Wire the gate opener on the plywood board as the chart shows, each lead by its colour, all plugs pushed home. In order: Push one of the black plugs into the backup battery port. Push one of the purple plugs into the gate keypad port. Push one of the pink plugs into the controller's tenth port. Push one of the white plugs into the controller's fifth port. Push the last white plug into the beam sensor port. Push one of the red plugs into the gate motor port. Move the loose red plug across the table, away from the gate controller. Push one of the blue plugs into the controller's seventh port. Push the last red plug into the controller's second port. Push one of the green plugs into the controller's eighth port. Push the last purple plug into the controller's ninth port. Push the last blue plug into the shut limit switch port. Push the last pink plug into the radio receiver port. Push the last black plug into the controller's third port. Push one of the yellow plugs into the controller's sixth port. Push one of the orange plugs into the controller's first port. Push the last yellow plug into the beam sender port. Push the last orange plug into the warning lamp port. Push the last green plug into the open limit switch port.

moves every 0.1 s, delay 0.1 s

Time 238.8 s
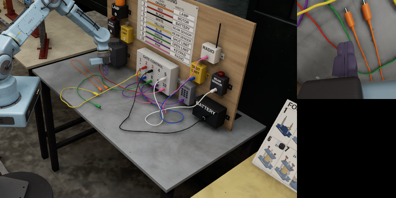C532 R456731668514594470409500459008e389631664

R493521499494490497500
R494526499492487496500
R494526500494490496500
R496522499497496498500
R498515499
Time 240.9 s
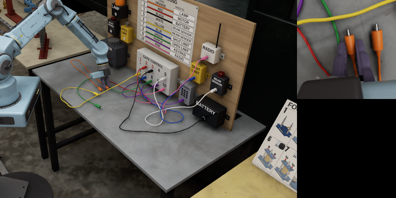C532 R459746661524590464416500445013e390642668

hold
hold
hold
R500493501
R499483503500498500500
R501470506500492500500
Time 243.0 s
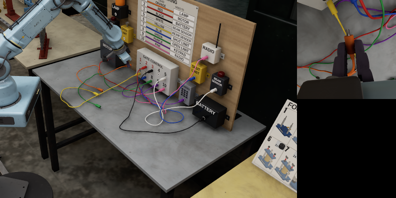C532 R489711665538590521550499414012e421614616

R523501512501487500500
R516503509
R507502506
R502502502
R500501500500500500500
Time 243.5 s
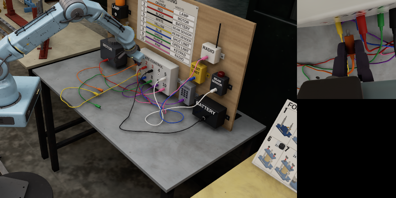C532 R498712669534590528564500423012e428621612

hold
hold
R498502503
R496505506500500501500
R494509510499500501500
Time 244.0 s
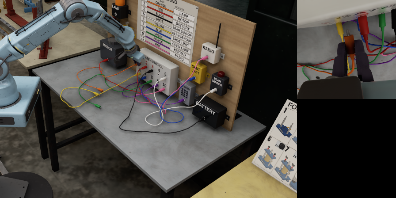C532 R497713670534590528564500423012e428621613

R494510513499500501500
R495509512
R498506509
R501503506
R504501505
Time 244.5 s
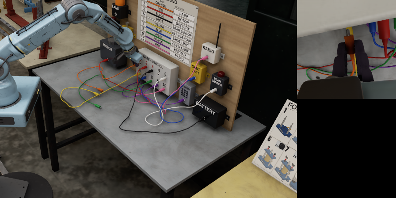C532 R496717676533591527564500423012e428625618

R505500505
R505500505
R506501505
R507501505
R508501506
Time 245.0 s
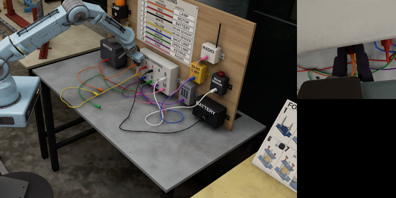C532 R497717678532591527564500423012e429627620

R509501506
R503500502
R501500500
R500500499
hold
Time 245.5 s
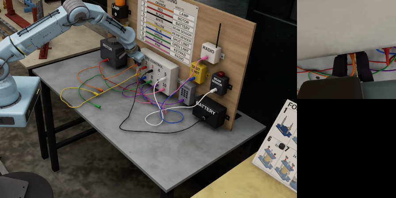C532 R498717678533591527564500423012e429627620

hold
R500500499500500500512
hold
hold
hold
R499499499
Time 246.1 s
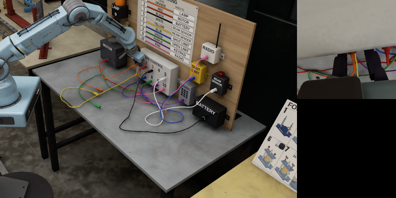C532 R498717678533590528564500423024e429627619

R496494496
R489489492500501500500
R477487487499505500500
R466489482499510501500
R462496481499518501500
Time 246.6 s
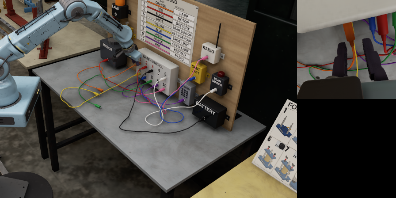C532 R490712674534591525560500420024e421616619

R465504481498525502500
R467508483498528502500
R466508482499529502500
R466508482499529502500
R467509483499529502500e470497526
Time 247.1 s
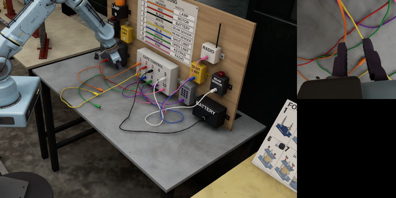C532 R471715664538592507516501401024e402608636

R466510483499529502500e472499523
R466511483500528502500e474502522
R467513483500528502500
R467514482500528502500
R468517482500525502500
